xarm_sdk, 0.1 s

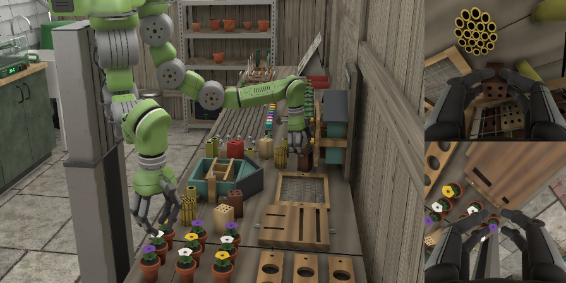R 293 -573 208, 1 1 -100, -71 -70 -1, 20, tips 19 -18 147, 18 18 147, -18 18 146, -18 -18 147. L 613 255 74, 15 -8 -99, 42 91 0, 7, tips 18 14 142, 18 -9 141, -18 -28 146, -18 28 146. Base. Camera 609 -1493 771, -18 92 -35, 98 18 -3
right.set_servo_cartesian([293.2, -573.1, 207.9, -179.5, 0.0, -45.2])
right.set_gripper_position(134)
right.move_thumb(18.8, -18.1, 146.8)
right.move_index(18.4, 17.7, 146.5)
right.move_middle(-18.4, 17.8, 146.5)
right.move_ring(-18.4, -17.9, 146.6)
left.set_servo_cartesian([612.7, 255.0, 73.5, -179.7, 9.9, 155.4])
left.set_gripper_position(49)
left.move_thumb(18.4, 13.9, 142.3)
left.move_index(18.4, -9.3, 140.9)
left.move_middle(-18.4, -27.7, 146.3)
left.move_ring(-18.4, 27.8, 146.3)
base.move(0.0, 0.0, 0.0)

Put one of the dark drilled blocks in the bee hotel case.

right.set_servo_cartesian([293.1, -573.3, 207.8, -179.5, 0.0, -45.2])
right.set_gripper_position(135)
right.move_thumb(18.8, -18.3, 146.9)
right.move_index(18.4, 18.0, 146.6)
right.move_middle(-18.4, 18.1, 146.6)
right.move_ring(-18.4, -18.4, 146.6)
left.set_servo_cartesian([610.8, 254.4, 75.9, -179.8, 9.9, 155.4])
left.set_gripper_position(222)
left.move_thumb(18.4, 24.5, 146.5)
left.move_index(18.4, -24.9, 146.9)
left.move_middle(-18.4, -23.8, 146.4)
left.move_ring(-18.4, 22.8, 146.3)
base.move(0.1, 0.0, 0.0)
